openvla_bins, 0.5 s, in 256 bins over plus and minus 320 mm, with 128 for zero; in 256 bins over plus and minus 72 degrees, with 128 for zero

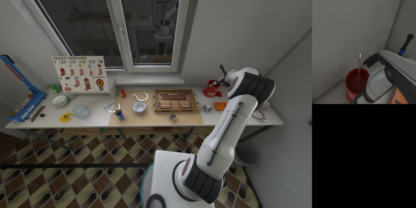R 573 -200 980, -22 18 96, 89 -37 28, 136, tips 21 -12 176, 34 145 178, 9 145 178, -14 58 93, -31 56 84. Base. Camera 1589, 0 -62 -79

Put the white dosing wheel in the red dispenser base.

135 121 98 128 128 128 254 128 128 128 128 128 128 128 128 128 128 128 128 128 128 128 128 128 128
